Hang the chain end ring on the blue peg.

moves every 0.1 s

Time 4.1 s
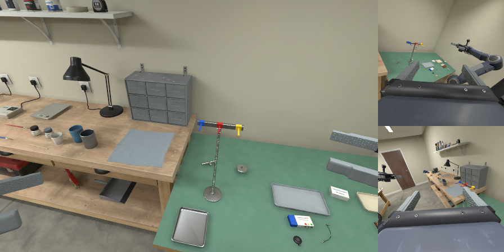C534 R568558319419507559559511580110e555546235 L445558295589507545544464418110e426542199

hold
L502501502
L507503506500499501500
L514507513500498502500
L520510521501497504500
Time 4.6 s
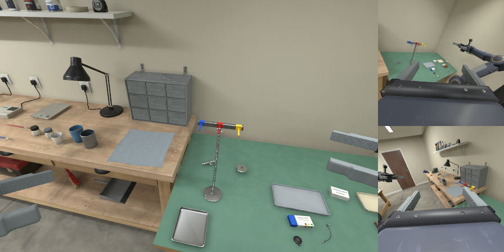C534 R568558319419507559559511580110e555546235 L450560298588509546546465419110e426542199

L525513526501496505500
L527515527501495505500
L528515527501495505500
L528514527501495505495
L527514527501495505500
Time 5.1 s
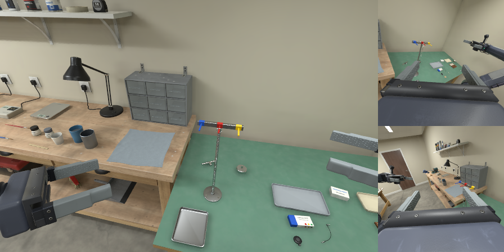C534 R568558319419507559559511580110e555546235 L464567313583516553555471422109e422541205

L527514526500495504488
L526514526500494504500
L525513525501494505493
L525512525501494505500
L525512524500494504493
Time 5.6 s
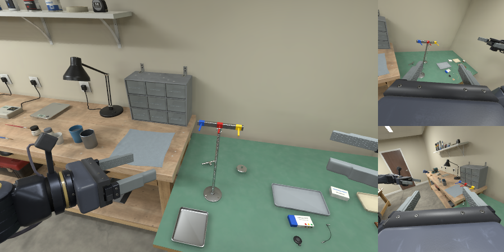C534 R568558319419507559559511580110e555546235 L478575326576522561565476427085e419540215

L525512524500494504500
L525512525500494505493
L524512524500493505500
L525512524499493505494
L524511524499493504500
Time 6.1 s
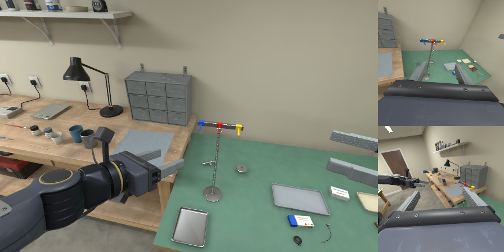C534 R568558319419507559559511580110e555546235 L492581339567529569574481436071e419540230

L525511524500493504492
L525512525500492505500
L526512526499491505492
L527512527499491505500
L527512528499490505491e530503534
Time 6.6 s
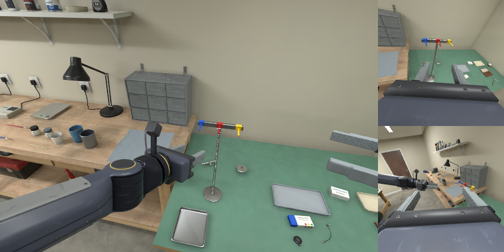C534 R568558319419507559559511580110e555546235 L506588352553535577584488447049e426541249

R499499499 L528513531498489506500e537505534
L531513533498488506496
L529514534498488506500
L526512533499489506500
L522511532499489505500
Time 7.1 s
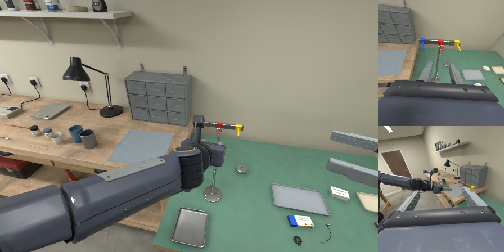C534 R568558319419507559559511580110e555546235 L522596370532543584594496466042e445547268

L518509531499490505500
L512506525499492504500
L507503518499494502500
L502500510500497501500
hold
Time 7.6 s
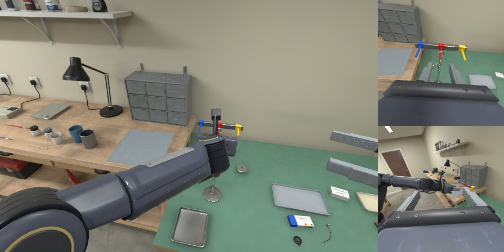C534 R567558319419507559559511580110e555546234 L527599380521546586597501476042e457555278

hold
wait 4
L498499498
hold
hold
hold
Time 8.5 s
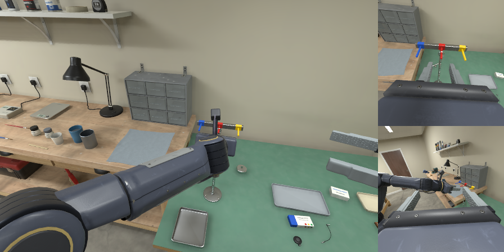C534 R567558319419507559559511580110e555546235 L526598380521546586597501476042e457555277

L500500502
L501501506
L502504513
L503505520500499500500
L504504523
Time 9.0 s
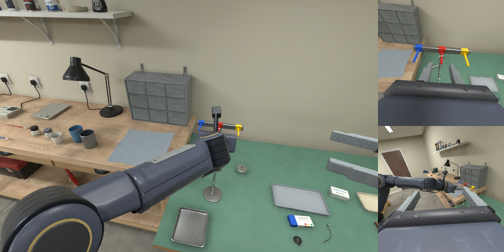C534 R568558319419507559559511580110e555546235 L528600387520546587597501477042e460559281

L505502522501499500491
L503500516
L502499510
hold
L500500500
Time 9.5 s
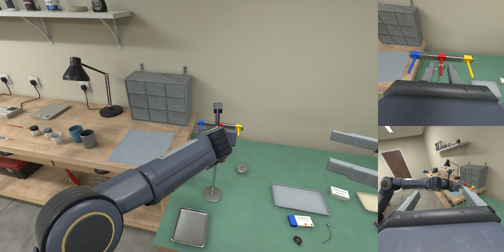C534 R567558319419507559559511580110e555546234 L529601393520545587597501478033e463565287

hold
L499499499500500499489
hold
L499499499500500500500
L500499499
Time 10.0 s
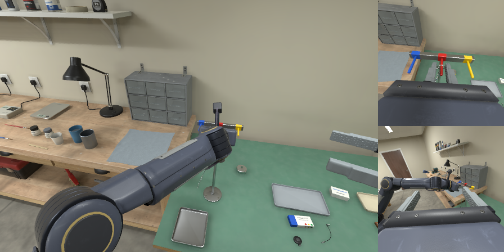C534 R567558319419507559559511580110e555546234 L529601393520545587597501478022e463565287

hold
hold
L500499499500500500495
hold
hold
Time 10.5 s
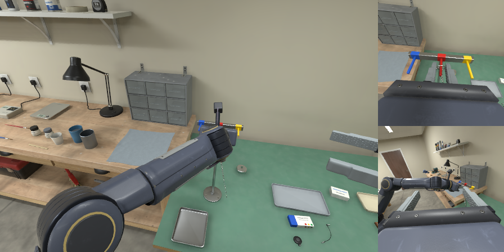C534 R567558319419507559559511580110e555546234 L530601394520546587597501478022e463566287

L499499499
hold
hold
hold
L499499499500500500496
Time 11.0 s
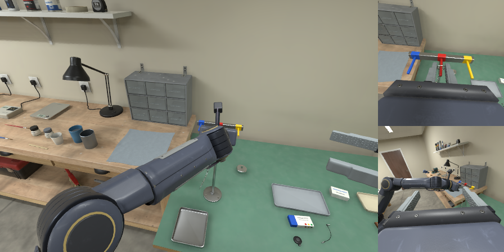C534 R567558319419507559559511580110e555546234 L530601394520546587597501478021e463566287

hold
hold
hold
hold
hold
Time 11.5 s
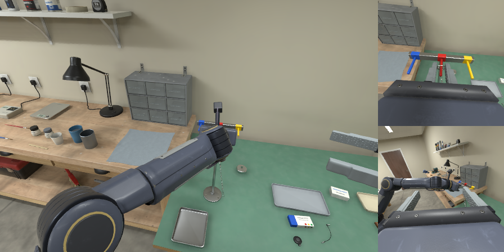C534 R567558319419507559559511580110e555546234 L529601394520546587597501478021e463566287

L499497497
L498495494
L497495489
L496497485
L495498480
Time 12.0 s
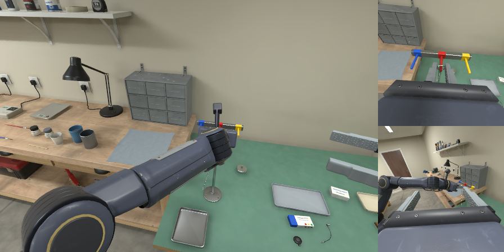C534 R567558319419507559559511580110e555546234 L528599389520545587597501478021e461562284

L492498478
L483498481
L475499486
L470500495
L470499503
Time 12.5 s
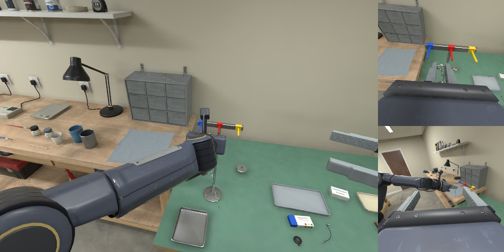C534 R567558319419507559559511580110e555546235 L518599383520545587597501478021e453554278

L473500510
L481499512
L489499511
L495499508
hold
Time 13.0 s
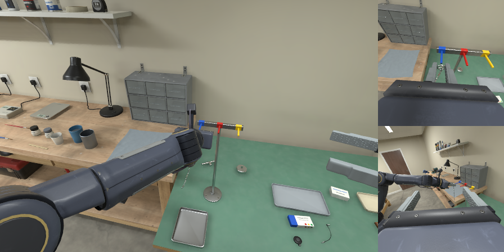C534 R568558319419507559559511580110e555546234 L511599388520546587597501478021e448556280

L500499500
hold
hold
hold
L499499499
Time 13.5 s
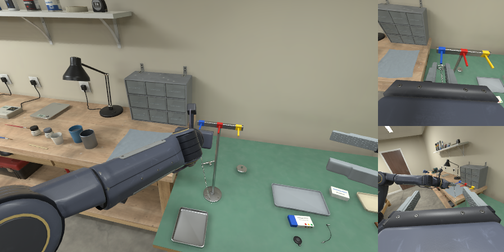C534 R568558319419507559559511580110e555546235 L511599388520546587597501478021e449556280

hold
L499499500
L500500502
L501500504
L502500507
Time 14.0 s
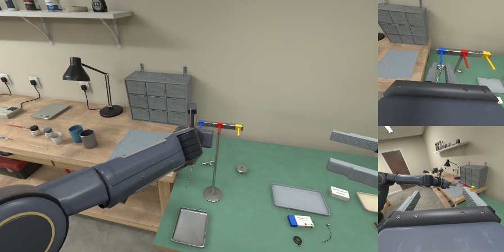C534 R568558319419507559559511580110e555546234 L511599390520546587597501478021e449557281

L502499510
L502500511
L502500512
L502501512
L502501510
